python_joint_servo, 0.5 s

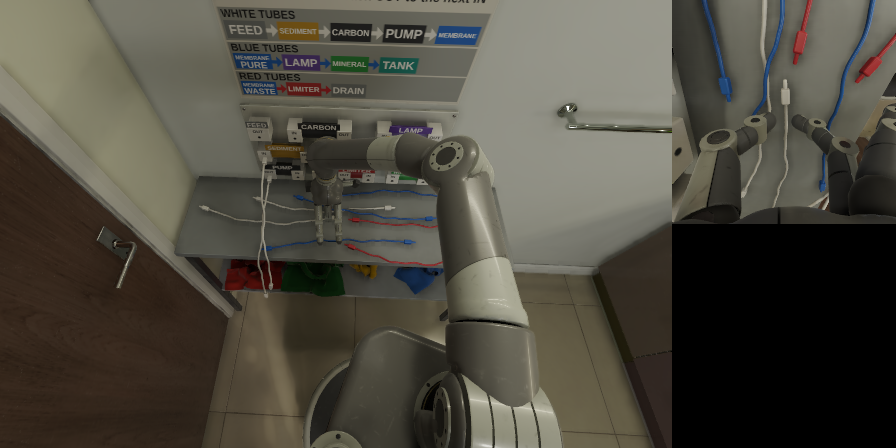R joints -13 85 51 70 129 -66 68, 551 433 837, 0 0 -100, -90 -43 0, 20, tips 0 -23 176, 30 125 157, 0 21 178, -30 125 157. Torso joints 926. Base. Head 22 60. Camera 2 182 1779, 47 19 -86, 37 -93 0
arm.servo_j([-0.233, 1.481, 0.891, 1.226, 2.246, -1.148, 1.183])
arm.gripper.move(0.020)
arm.move_thumb(0.000, -0.023, 0.176)
arm.move_index(0.030, 0.125, 0.157)
arm.move_middle(0.000, 0.021, 0.178)
arm.move_ring(-0.030, 0.125, 0.157)
torso.move(0.926)
base.move(0.000, 0.000, 0.000)
head.move(0.382, 1.044)

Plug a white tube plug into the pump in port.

arm.servo_j([-0.222, 1.498, 0.890, 1.225, 2.229, -1.139, 1.142])
arm.move_index(0.030, 0.124, 0.157)
arm.move_middle(0.000, 0.020, 0.178)
